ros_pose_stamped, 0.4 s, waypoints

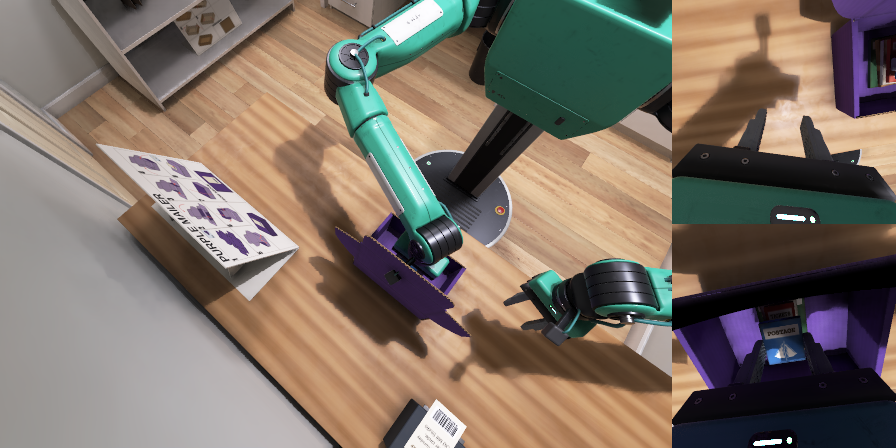R 622 6 894, 0 -1 -100, -1 -100 1, 49. L 582 241 967, 19 -7 -98, -35 -94 0, 45. Base. Camera 864 -19 1628, -26 -23 -94, -65 76 -1
right_pose: {position: {x: 0.6222, y: 0.0056, z: 0.8937}, orientation: {x: 1.000, y: -0.004, z: 0.001, w: 0.007}}
right_gripper: {position: 0.0486}
left_pose: {position: {x: 0.5824, y: 0.2410, z: 0.9666}, orientation: {x: 0.979, y: -0.176, z: 0.098, w: 0.019}}
left_gripper: {position: 0.0447}
base: {forward: 0.0000, left: 0.0000, turn_left: 0.000}

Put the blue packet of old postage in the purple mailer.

right_pose: {position: {x: 0.6235, y: 0.0041, z: 0.8757}, orientation: {x: 1.000, y: -0.006, z: 0.002, w: 0.006}}
right_gripper: {position: 0.0656}
left_pose: {position: {x: 0.5823, y: 0.2402, z: 0.9668}, orientation: {x: 0.979, y: -0.175, z: 0.101, w: 0.019}}
base: {forward: 0.0002, left: 0.0002, turn_left: 0.000}
